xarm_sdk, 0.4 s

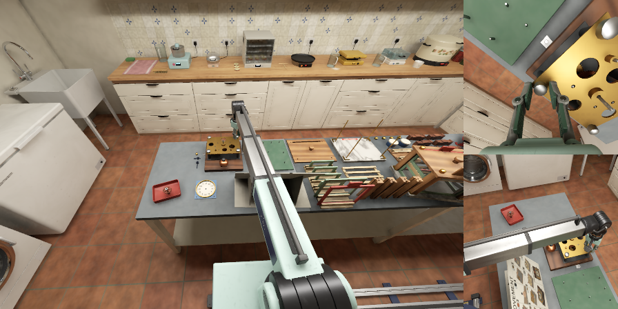R 929 92 109, 0 0 -100, -72 70 0, 32. Base. Head -2 48. Camera 34 167 900, 67 -3 -74, -4 -100 0
arm.set_servo_cartesian([929.0, 92.3, 109.2, -180.0, 0.2, -134.1])
arm.set_gripper_position(283)
base.move(0.0, 0.0, 0.0)
head.move(-2.5, 47.6)

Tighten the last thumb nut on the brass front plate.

arm.set_servo_cartesian([929.1, 92.3, 109.3, -180.0, 0.2, -76.5])
